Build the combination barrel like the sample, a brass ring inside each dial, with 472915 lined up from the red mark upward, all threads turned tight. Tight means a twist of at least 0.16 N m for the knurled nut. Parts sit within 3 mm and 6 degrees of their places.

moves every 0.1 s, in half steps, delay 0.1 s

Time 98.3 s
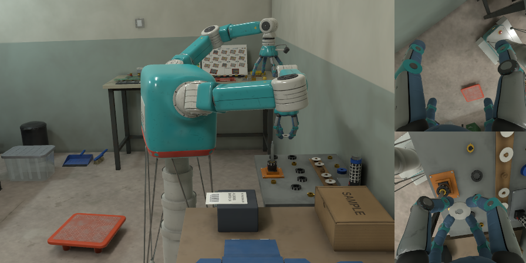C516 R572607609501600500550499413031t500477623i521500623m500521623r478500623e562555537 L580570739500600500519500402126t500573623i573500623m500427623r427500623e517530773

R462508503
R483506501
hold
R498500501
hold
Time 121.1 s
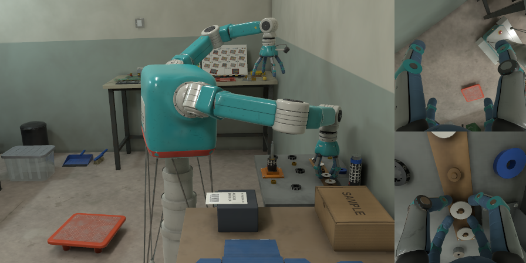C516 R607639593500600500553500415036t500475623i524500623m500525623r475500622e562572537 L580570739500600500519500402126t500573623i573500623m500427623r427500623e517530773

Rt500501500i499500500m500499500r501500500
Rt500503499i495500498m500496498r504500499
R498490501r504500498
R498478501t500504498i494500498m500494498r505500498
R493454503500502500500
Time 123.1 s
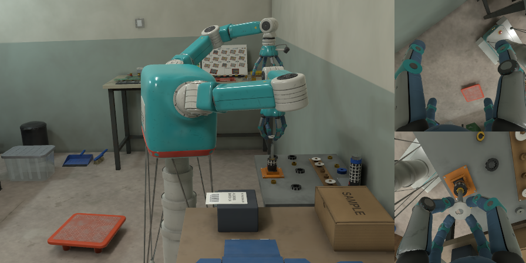C516 R563608609500600500528500404030t500478623i521500623m500522623r478500623e561555537 L580570739500600500519500402126t500573623i573500623m500427623r427500623e517530773

hold
R500496500
R500500500
R499508498500498500500
R497516499
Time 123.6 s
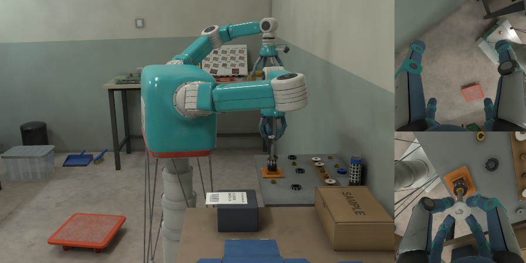C516 R563608609500600500528500404030t500478623i521500623m500522623r478500623e561555537 L580570739501600500519500402126t500573623i573500623m500427623r427500623e517530773

R497522499
R498522501
R498520501
R500518500
R497516499
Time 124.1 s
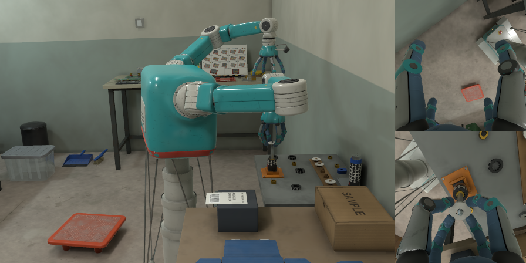C516 R563614609500600500529500404030t500478623i521500623m500522623r478500623e562558537 L580570739500600500519500402126t500573623i573500623m500427623r427500623e517530773

R497518499
R498522501
R498532501
R497542499
R497542499
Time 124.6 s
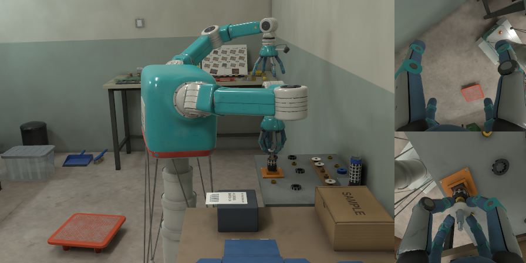C516 R563622609500600500529500404030t500479623i521500623m500522623r478500623e562562537 L580570739500600500519500402126t500573623i573500623m500427623r427500623e517530773

R498530501
R498516501
hold
hold
hold
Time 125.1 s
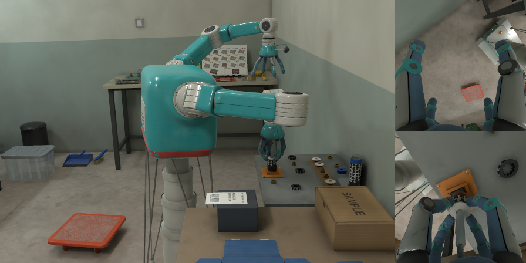C516 R563628609500600500529500404030t500479623i521500623m500522623r478500623e563567537 L580570739500600500519500402126t500573623i573500623m500427623r427500623e517530773

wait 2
R500498500t500503499i496500499m500496499r503500500
R500500500t500501500i499500500m500499500r501500500
R497498499t500499500i501500500m500501500r499500500
R497494499t500498500i502500500m500502500r498500500
R500480500t500496500i504500500m500504500r496500500
R500460500t500496500i504500500m500504500r496500500
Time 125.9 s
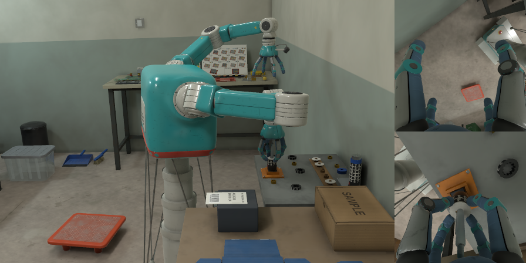C516 R563628609500600500529500404032t500478623i523500623m500523623r477500623e563567537 L580570739500600500519500402126t500573623i573500623m500427623r427500623e517530773

R498428501499502498500t500496500i504500500r498500500
R497406497500506500500r499500500e491440499
R497414482500518500500m500501500r499500500
R493442462500532500500
R489482431500548500500
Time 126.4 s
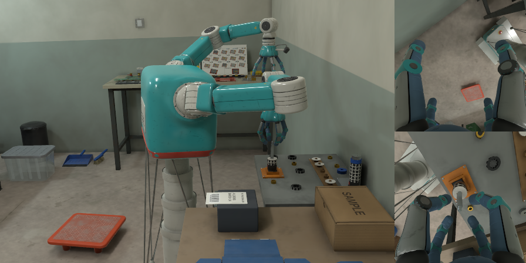C516 R563612609500600500526500403041t500473623i527500623m500527623r473500623e560556535 L580570739500600500519500402126t500573623i573500623m500427623r427500623e517531773

R487520410500560500500
R488558418500568500500
R491586441500570500500
R493594468500560500500
R497586486500544500500
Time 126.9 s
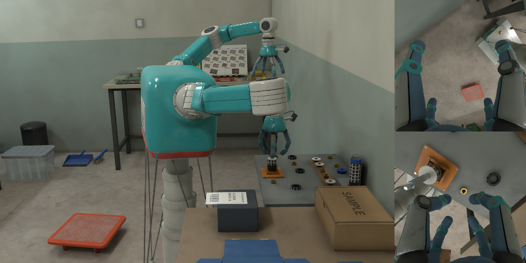C516 R561619589500600500469500405041t500472623i528500623m500527623r473500623e543555520 L580570739501600500519500402126t500573623i573500623m500427623r427500623e517531773

R498564496500526500500
R497538499
R498516501
hold
hold
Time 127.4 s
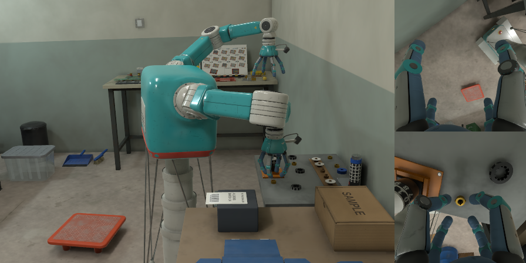C516 R561634587500600500449500414041t500472623i528500623m500527623r473500623e544562519 L580570739500600500519500402126t500573623i573500623m500427623r427500623e517531773

hold
R497514499t500506500i494500500m500494500r505500500
R497530499e509516505
R498530501t500506500i494500500m500494500r505500500e509516507
R498522501t500501499i498500499m500498499r501500499e507512506
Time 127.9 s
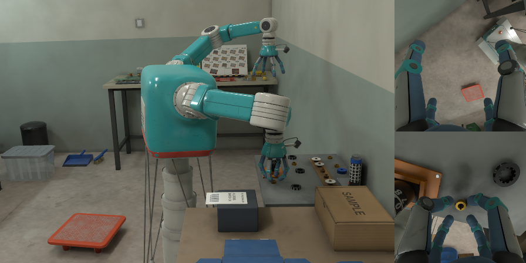C516 R561638587500600500449500414032t500477623i523500624m500523623r476500623e545564520 L580570739501600500519500402126t500573623i573500623m500427623r427500623e517530773

R496514500t500505498i493500497m500493497r506500498
R499504498t500502500i498500500m500498500r503500500
Rt500502499i496500499m500496499r503500499
Rt500502499i496500499m500497499r503500499
Rt500499501i501500501m500501501r500500501
hold
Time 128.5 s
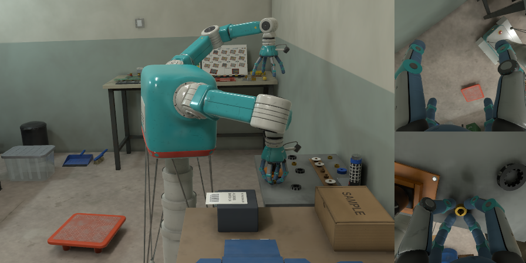C516 R561641587500600500449500414022t500482622i517500622m500517622r481500622e546566520 L580570739500600500519500402126t500573623i573500623m500427623r427500623e517530773

Rt500501501i499500501m500499501r501500501
R498498501t500504500i496500500m500496500r504500500
Rt500505500r505500500
Rt500505500i496500500m500496500r505500500
Rt500501499i497500499m500497499r503500499
Rt500504498i493500497m500492497r507500497
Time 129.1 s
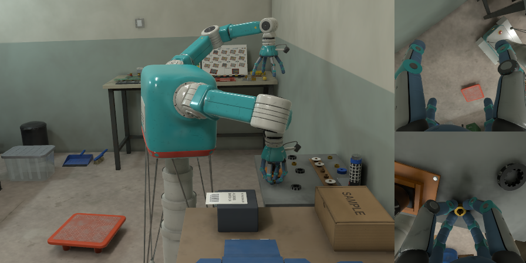C516 R560641588500600500449500414016t500486623i515500623m500515623r485500623e546566520 L580570739501600500519500402126t500573623i573500623m500427623r427500623e517530773

Rt500507496i488500494m500488494r511500494
Rt500508496i488500494m500488494r511500494
R500496500r511500494
R500484500
R498466501499502498500
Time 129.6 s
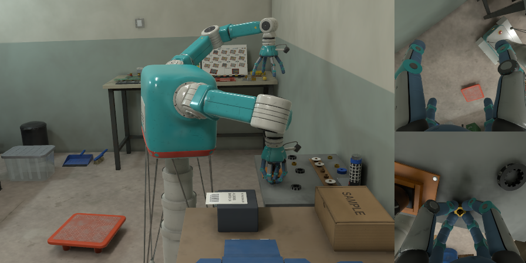C516 R561641588500600500449500414013t500487622i513500622m500513622r486500622e546566520 L580570739500600500519500402126t500573623i573500623m500427623r427500623e517530773

R499438503499506498500
R499412509500512500500
R502388516498520501500
R502380527498524501500
R504394548500524500500e535462533
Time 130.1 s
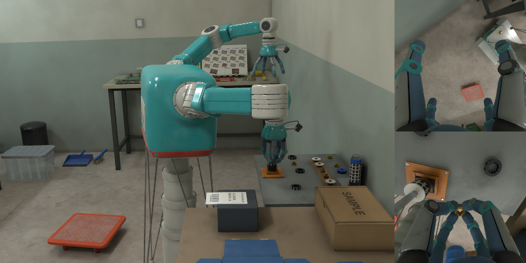C516 R561620590501600499440500420013t500487622i513500622m500513622r486500622e545557520 L580570739500600500519500402126t500573623i573500623m500427623r427500623e517530773

R508420566500520500500e559474554
R510458576500516500500
R509490574500512500500
R506506552500508500500
R502508525
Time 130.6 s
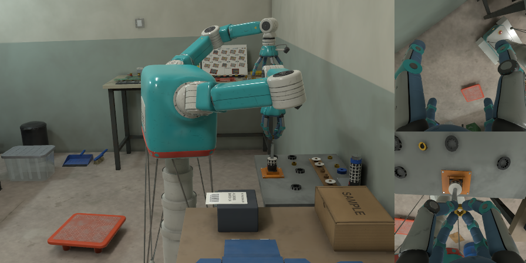C516 R563607608500600499428500430013t500487622i513500622m500513622r486500622e558552534 L580570739500600500519500402126t500573623i573500623m500427623r427500623e517530773

R499506507
hold
hold
hold
R497502499
R499508498500502500500
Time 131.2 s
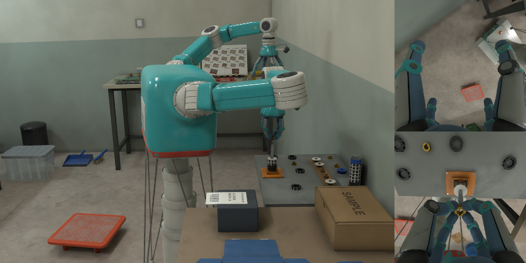C516 R563608609500600500428500431013t500487622i513500622m500513622r486500622e561554537 L580570739500600500519500402126t500573623i573500623m500427623r427500623e517530773

R499516498501504502500
R499518498
R497518499t500506497m500488494r510499495
R497516499
R498514501
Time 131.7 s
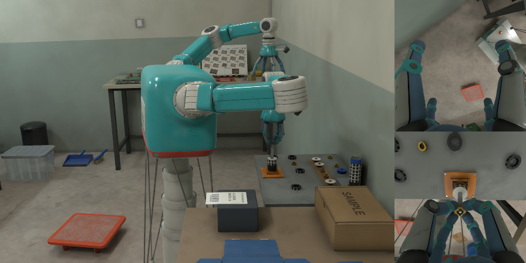C516 R563613609499600500426499432013t500487622i513500622m500513622r486500622e562556537 L580570739500600500519500402126t500573623i573500623m500427623r427500623e517530773

R498514501
R498520501
R498528501
R497536499
R497540499
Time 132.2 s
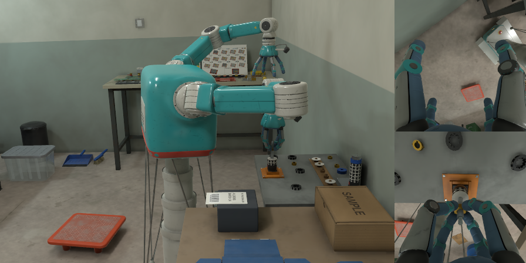C516 R563619609499600500426499432013t500487622i513500622m500513622r486500622e562560537 L580570739500600500519500402126t500573623i573500623m500427623r427500623e517530773

R498534501i488499493r510499495
R498522501
R498508501
Ri489499494r510499495
hold
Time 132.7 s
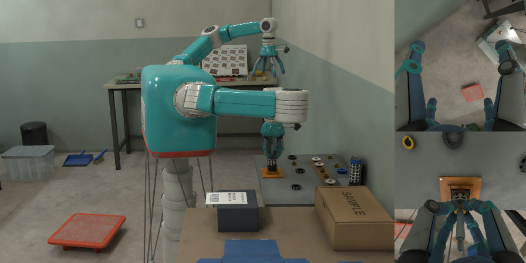C516 R563626609499600500426500432013t500487622i513500622m500513622r486500622e563565537 L580570739500600500519500402126t500573623i573500623m500427623r427500623e517530773

hold
R498498501t500503499i494499497m500494497r505499498
R498500501t500501500i499500500m500499500r501500500
Rt500498500i501500500m500501500r499500500
R497494499t500497500i502500500m500503500r497500500
R499480498t500496500i503500500m500504500r496500500
R500460500t500492500i509500500m500509500r492500500
